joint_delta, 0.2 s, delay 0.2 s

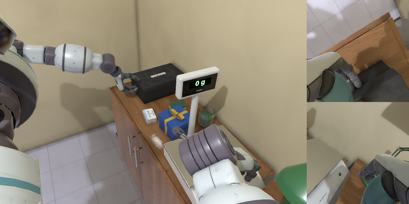R joints 88 66 -72 140 -129 85 -108, 537 -204 1101, 0 0 -100, 100 0 0, 119, tips 21 -14 152, 30 130 154, 6 130 155. L joints -2 79 -1 103 63 -45 -157, 622 646 913, 93 5 -38, 38 2 93, 33, tips 22 -34 152, 30 -87 154, 6 -88 154. Torso joints 524. Camera 220 -412 1644, 35 71 -62, 89 -45 -1

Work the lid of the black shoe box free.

L494504506502502501502529t500518501i500485500m500486500
